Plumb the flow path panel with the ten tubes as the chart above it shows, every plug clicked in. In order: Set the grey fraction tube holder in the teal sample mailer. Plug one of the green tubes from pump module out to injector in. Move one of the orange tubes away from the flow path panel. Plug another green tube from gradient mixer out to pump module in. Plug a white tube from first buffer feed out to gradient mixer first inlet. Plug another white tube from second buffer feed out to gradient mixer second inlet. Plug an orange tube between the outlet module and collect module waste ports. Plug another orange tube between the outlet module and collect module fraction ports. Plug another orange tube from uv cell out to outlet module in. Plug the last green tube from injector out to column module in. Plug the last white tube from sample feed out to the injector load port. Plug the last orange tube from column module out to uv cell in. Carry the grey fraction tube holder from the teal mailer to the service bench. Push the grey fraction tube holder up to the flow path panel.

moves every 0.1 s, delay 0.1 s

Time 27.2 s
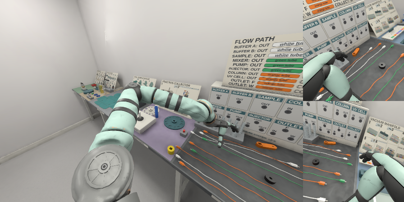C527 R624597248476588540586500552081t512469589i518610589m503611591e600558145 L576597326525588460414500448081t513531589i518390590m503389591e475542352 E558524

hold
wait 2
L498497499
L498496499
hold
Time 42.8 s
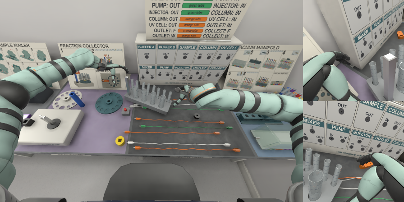C552 R532600335458588522544499590081t513477596i518602598m503603597e612562282 L454600373542588479455500411081t513523596i518398596m503398597e395554294 E500546

Ri500503497
R500498499i500502497
Ri500502497 L500498499
Ri500503497
Ri500503497
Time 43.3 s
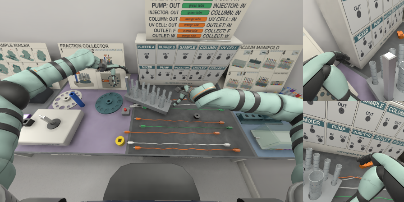C552 R532600334458588521544500590081t513477596i517602598m503603597e612562282 L454600373542589479455500411081t513523596i518398596m503398597e395554294 E500546

Ri501503497
Ri501503497
Ri500503497
Ri500503497
Ri500503497
Ri500503497
Ri500503497
Ri500503497
Ri500503497
Ri501503497
Ri501503497
Ri500503497
Ri500502497
Ri500502497
Ri500503497
Ri500503497
Ri500503497
Ri500503497
Ri501503497
Ri501503497
Ri500503497
Ri500503497
Ri500503497
Ri500503497
Ri500503497
Ri500503497
Ri500503497
Ri500503497
Ri501503497
Ri501502497
hold
Ri500499499
R500500499 L501500498
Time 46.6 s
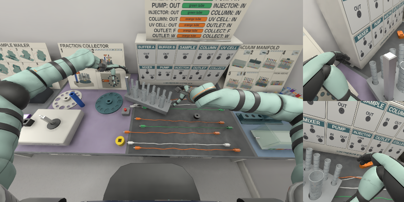C552 R532600334458588521544500590081t513477596i518602596m503603597e612562282 L454601373542589479455500411081t513523596i518398596m503398597e395554294 E500546

R499506499501500502500 L502504497499499500500
R498514500501499503500 L503511495498498499500e502503501
R497525502500498505500 L506522493497498498500
R496534503500498507500e500523491 L508530491497498498500
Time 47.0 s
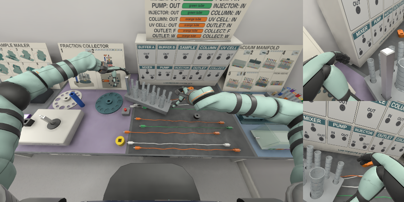C552 R531609336452586520542502591081t513477596i518602596m504603597e612567281 L456608371544587477458498409081t513523596i518398596m503398597e396556294 E500546

R494537503501499507500e498525492 L510532490497498499500
R491533503501499506500e494524495 L510528491498498499500
R490526503e491520500 L510523492
R490519503501500501500 L509517493499500500500
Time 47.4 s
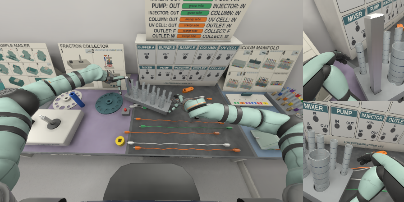C552 R527622337446582520541505591081t513477596i518602596m504603597e609577279 L460620368546586476460496409081t513523596i518398596m503398597e397563294 E500546

R490515503 L508516494
R490513502 L508514495
R491511502 L507511495
R494508501 L506507496
